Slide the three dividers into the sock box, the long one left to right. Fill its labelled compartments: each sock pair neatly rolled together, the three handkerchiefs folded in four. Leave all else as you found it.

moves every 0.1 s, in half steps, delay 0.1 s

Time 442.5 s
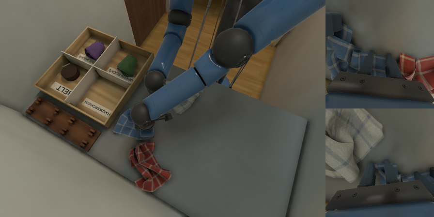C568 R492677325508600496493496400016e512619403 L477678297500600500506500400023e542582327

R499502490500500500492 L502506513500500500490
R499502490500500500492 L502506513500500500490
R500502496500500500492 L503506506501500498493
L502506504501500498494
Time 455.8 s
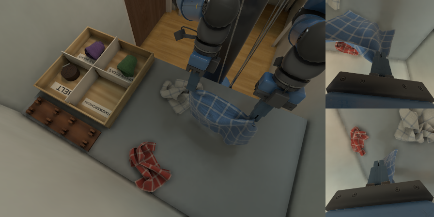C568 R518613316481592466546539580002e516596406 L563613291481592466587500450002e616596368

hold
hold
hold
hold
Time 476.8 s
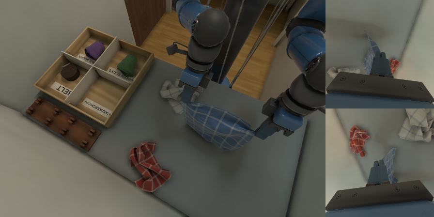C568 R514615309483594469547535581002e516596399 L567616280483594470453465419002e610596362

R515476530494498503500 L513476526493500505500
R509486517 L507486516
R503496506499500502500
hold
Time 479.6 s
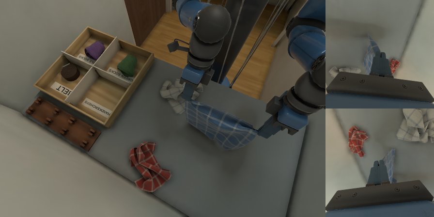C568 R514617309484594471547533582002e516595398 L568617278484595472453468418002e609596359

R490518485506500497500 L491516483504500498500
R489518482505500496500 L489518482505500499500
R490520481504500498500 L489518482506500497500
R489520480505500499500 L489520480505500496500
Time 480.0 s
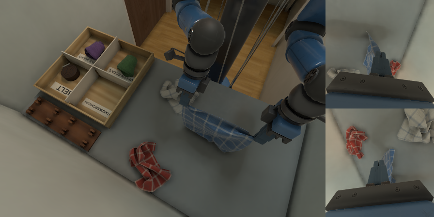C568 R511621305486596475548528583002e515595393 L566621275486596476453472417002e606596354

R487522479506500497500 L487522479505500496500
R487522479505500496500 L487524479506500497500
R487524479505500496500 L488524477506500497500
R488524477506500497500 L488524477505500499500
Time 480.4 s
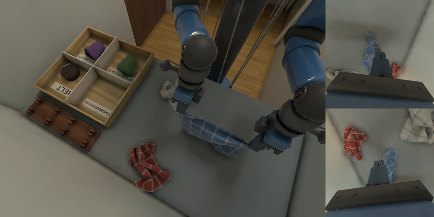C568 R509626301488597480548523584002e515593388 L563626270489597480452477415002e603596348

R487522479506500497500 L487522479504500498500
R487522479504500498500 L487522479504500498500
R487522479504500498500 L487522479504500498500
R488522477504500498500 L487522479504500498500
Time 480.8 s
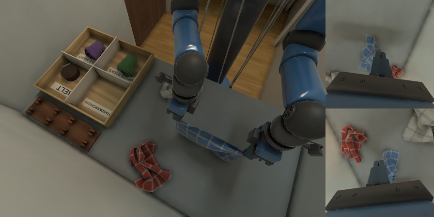C568 R506632296491598484549519585002e513592382 L560632265491598484451481415002e600595342

R488522477504500498500 L488522477504500498500
R486522476504500498500 L488522477504500498500
R485524478504500498500 L488524477504500498500
R486524476504500498500 L486522476504500498500
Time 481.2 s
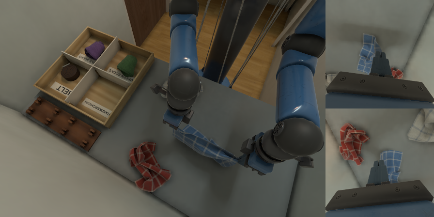C568 R503637290493599487549515586002e512589376 L557637260493599487451485414002e597593337

R487524479504500498500 L485522478505500499500
R488522477504500498500 L485524478505500499500
R486524476504500498500 L486524476504500498500
R487522479504500498500 L488522477504500498500
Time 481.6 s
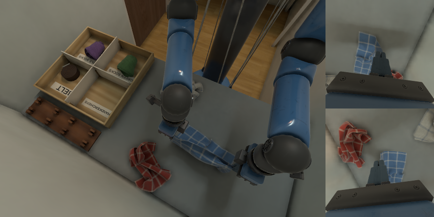C568 R500642285495599491549511586002e510586369 L554642254495599491451490414002e593590330

R491512488 L492512486
R498502496
hold
hold
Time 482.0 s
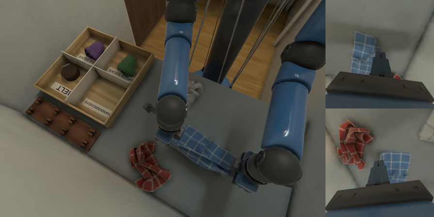C568 R498645283496600492549509586002e510585367 L553645252495600492451491414002e592589327

hold
hold
L499502497501500498500
hold
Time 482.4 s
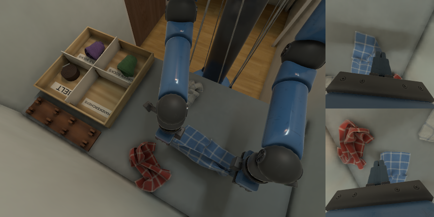C568 R499645283495600492549509586002e510585367 L553645252495600492451491414002e592589327

hold
hold
R507502504503500499500 L505500503
R513504510504502498500 L510502506503502499500
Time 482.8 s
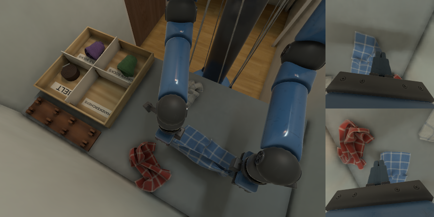C568 R499645283496600492549509586002e510585367 L553645252496600493450492414002e592589327

R516506512504504498500 L512506507
R516508512504504498500 L512508507504504498500
R515510513504504498500 L512510507
R515510513504502498500 L512512507504502498500
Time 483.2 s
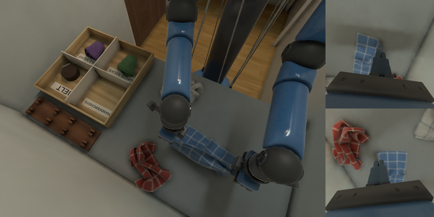C568 R502647285497600495552506585002e511585368 L555646253497600495448494415002e593590328

R515512513504502498500 L512512507504504498500
R515514513504504498500 L512512507
R517516514503504499500 L513516510503502499500
R519518515503504499500 L514518512503504499500
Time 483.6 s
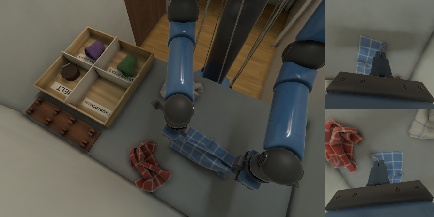C568 R506650288499600498554503584002e512586370 L558650255498600497447496415002e594590329

R518522517504504498500 L514522512502504497500
R517524519 L514524512502504497500
R515526518503502499500 L512526511503504499500
R516528516504504498500 L514528512503504499500
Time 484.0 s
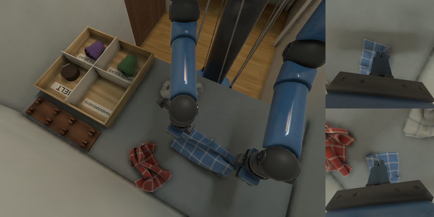C568 R509655292500600500556500583002e513587372 L561655257500600499444499417002e595591330

R517528514504504498500 L512528511504502498500
R515526513 L511526509504502498500
R511524513501502498500 L509524508
R509524512 L509522508500502500500
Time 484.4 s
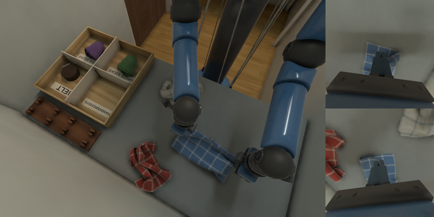C568 R513661295501600502558498582002e514588373 L563661259501600502442502418002e596591331

R508522509 L508522509
R509520508500502500500 L507522508
R509520508 L508522507501502498500
R508522509 L508522507
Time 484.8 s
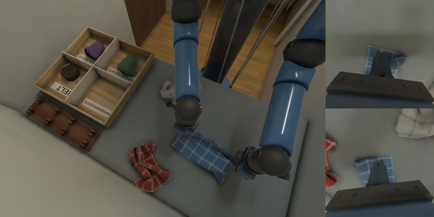C568 R515666297501600502559497581002e514588374 L565666261501600502442502419002e597592332

R507522508503500499500 L506520506
R506520506 L506520506
R506518506 L504520505
R504518505500502500500 L504518505502502501500
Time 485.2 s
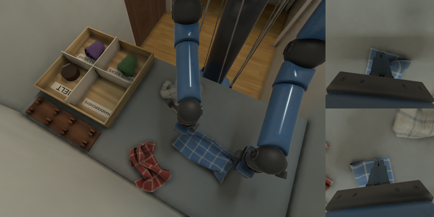C568 R516671299502600504559496581002e515588373 L566671262501600502441502419002e597592332

R502512504 L501510503
hold
hold
hold
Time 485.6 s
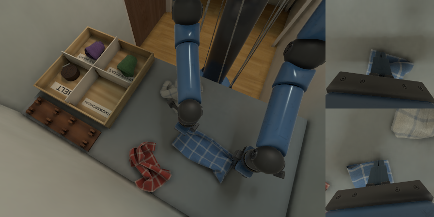C568 R517673299502600504559496580002e515588373 L567673263501600503440503420002e597592332

R501508505497500501500 L508510502497500501500
R503516511494500503500 L511520504495500501500
R502516508 L510518503
R502516504497500501500 L504512500
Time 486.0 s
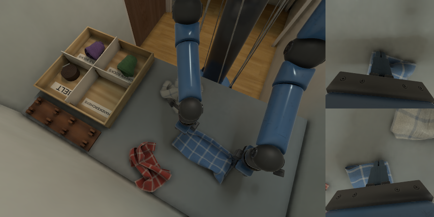C568 R517675301500600501559499580002e515589376 L568676263500600500441501420002e598592333

R501510498 L501508498
R500504500500500500511 L498506499500500500511
L500502500
hold
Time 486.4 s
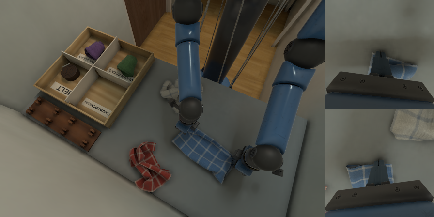C568 R517677301500600500559500580002e515589375 L568677263500600500441500420002e598592333

hold
hold
hold
hold
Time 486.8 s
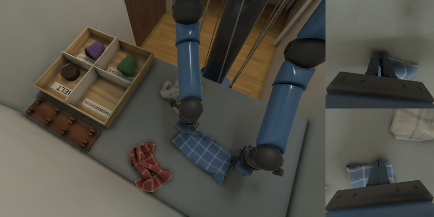C568 R517677301500600500559500580013e515589375 L569677263500600500441500420013e598592333

R500500500
R502500501500500500507 L499498502500500500507
R502500504 L502498504
R505500507500500500506 L505500507500500500513
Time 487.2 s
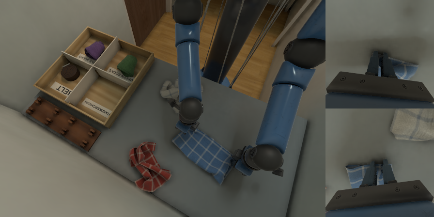C568 R517677301500600500559500580020e515589375 L569677264500600500441500420013e598592333

R505498507 L507500508
R505498507500500500506 L505500507500500500514
R503500506 L505500507
R503500506 L503500506
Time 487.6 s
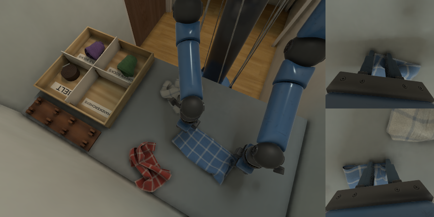C568 R518677303500600500559500580032e516590377 L570677265500600500441500420032e599593335

R504500505 L504500505
R506500506 L504500505
R504500505 L504500505
R502498504 L502496504
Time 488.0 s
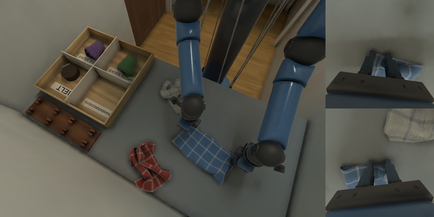C568 R519677304500600500559500580032e516590379 L571677266500600500441500420032e599593336

R501486503 L501486503
R502470501 L501472503
R502456501 L502456501
R501450503 L500450500
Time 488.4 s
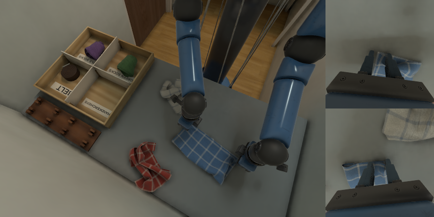C568 R520671304500600500559500580032e516591381 L571671267500600500441500420032e600594339

R499468502 L500468500
R500490500
L500500500
hold
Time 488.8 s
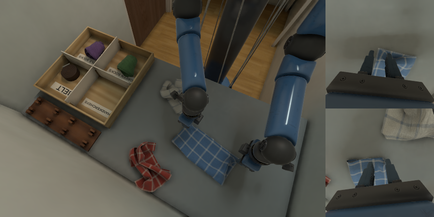C568 R520667304500600500559500580032e516592382 L571667267500600500441500420032e601594339

R501498498500502500500 L500498500
R504490493500512500500 L505488503
R507482488500522500500 L511478504
R508480486500526500500 L513474505500498500500
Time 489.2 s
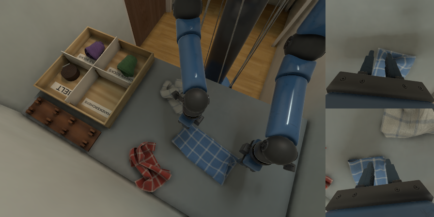C568 R520665303500600500566500575032e516591381 L572665267500600500441500420032e601594340

R508480486500526500503 L513474505
R509480484500526500500 L512476507
R511480485500526500500 L512478507500498500500
R511482485500526500500 L512478507
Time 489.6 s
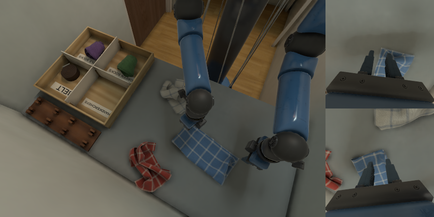C568 R522661300500600500580500560035e517590378 L575659268500600500442500419032e603595343

R509482484500526500500 L509476508
R509484484500526500500 L508476509
R509486484500528500500 L510478510500498500500
R509486484500528500500 L511478509
